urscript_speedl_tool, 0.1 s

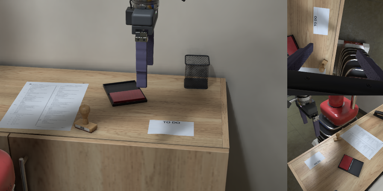R 6 496 1079, 0 100 0, -13 0 -99, 122. Camera 706, 0 46 89, 100 0 0

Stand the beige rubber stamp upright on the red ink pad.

speedl(in_tool([-0.178, -0.047, 0.055, 0.00, 0.00, 0.00]), a=5)
rq_move(92)
